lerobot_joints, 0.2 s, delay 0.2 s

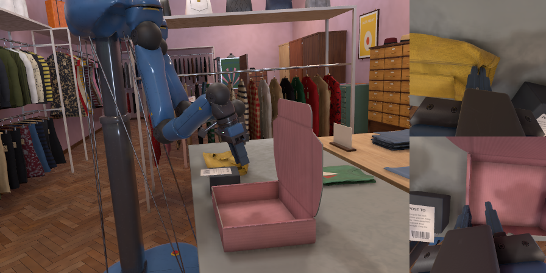R joints 51 5 117 14 -111 -59, 371 -491 157, 29 0 -96, 25 -97 7, 29. L joints -46 22 77 0 -100 46, 420 -139 62, 0 0 -100, 0 -100 0, 3. Torso joints 727. Base. Camera 203 -1455 430, 5 98 -19, 100 -7 -7
{"right_j1.pos": 50.6, "right_j2.pos": 5.0, "right_j3.pos": 117.3, "right_j4.pos": 13.8, "right_j5.pos": -110.8, "right_j6.pos": -59.2, "right_grip.pos": 31, "left_j1.pos": -46.1, "left_j2.pos": 22.4, "left_j3.pos": 77.1, "left_j4.pos": 0.2, "left_j5.pos": -99.5, "left_j6.pos": 46.2, "left_grip.pos": 4, "t1.pos": 727.0, "forward.pos": 0.0, "left.pos": 0.0, "turn_left.pos": 0.0}

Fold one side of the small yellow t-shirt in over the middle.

{"right_j1.pos": 50.6, "right_j2.pos": 5.0, "right_j3.pos": 117.3, "right_j4.pos": 13.8, "right_j5.pos": -110.8, "right_j6.pos": -59.2, "right_grip.pos": 31, "left_j1.pos": -48.5, "left_j2.pos": 20.0, "left_j3.pos": 78.7, "left_j4.pos": 0.2, "left_j5.pos": -98.8, "left_j6.pos": 48.7, "left_grip.pos": 3, "t1.pos": 727.0, "forward.pos": -0.1, "left.pos": -0.1, "turn_left.pos": 0.0}
